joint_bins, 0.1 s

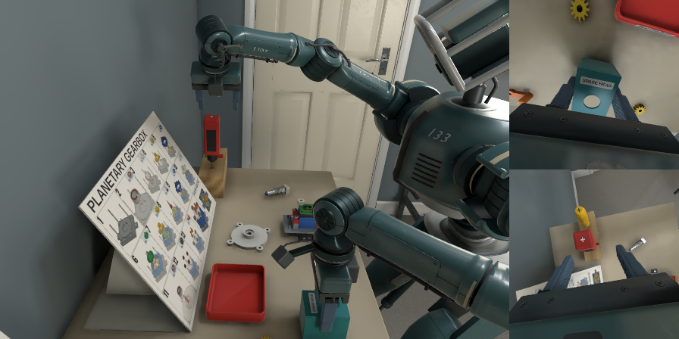R joints 120 -3 -122 30 -75 116 -67, 577 -170 276, -4 -50 -87, -100 7 1, 74. L joints 96 66 -94 117 -87 91 -135, 397 285 49, 0 1 -100, -10 -99 -1, 58. Torso joints 313. Base. Camera 577 743 576, -9 -88 -47, -100 9 3

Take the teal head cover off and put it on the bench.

128 128 128 128 128 128 128 172 128 128 128 128 128 128 128 171 128 128 128 128
